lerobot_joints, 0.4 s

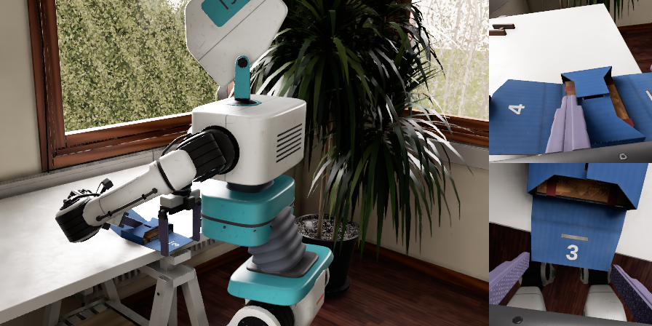R joints 80 17 -104 122 -107 80 -63, 279 -27 11, 0 0 -100, -17 -98 0, 128. L joints 57 30 -78 78 -59 51 -78, 457 -48 30, -14 -84 -53, -99 17 -1, 0. Torso joints 296. Base. Camera -539 1219 695, 42 -86 -28, -89 -45 2
{"right_j1.pos": 80.5, "right_j2.pos": 17.4, "right_j3.pos": -104.5, "right_j4.pos": 121.6, "right_j5.pos": -106.9, "right_j6.pos": 80.2, "right_j7.pos": -63.3, "right_grip.pos": 100, "left_j1.pos": 56.8, "left_j2.pos": 29.5, "left_j3.pos": -78.3, "left_j4.pos": 78.4, "left_j5.pos": -59.2, "left_j6.pos": 51.3, "left_j7.pos": -78.1, "left_grip.pos": 0, "t1.pos": 295.6, "forward.pos": 0.0, "left.pos": 0.0, "turn_left.pos": 0.0}

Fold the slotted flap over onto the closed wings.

{"right_j1.pos": 80.7, "right_j2.pos": 17.6, "right_j3.pos": -103.7, "right_j4.pos": 120.5, "right_j5.pos": -104.8, "right_j6.pos": 80.3, "right_j7.pos": -65.0, "right_grip.pos": 89, "left_j1.pos": 56.9, "left_j2.pos": 29.2, "left_j3.pos": -79.2, "left_j4.pos": 77.8, "left_j5.pos": -60.1, "left_j6.pos": 51.3, "left_j7.pos": -77.6, "left_grip.pos": 0, "t1.pos": 295.1, "forward.pos": -0.1, "left.pos": 0.0, "turn_left.pos": 0.0}
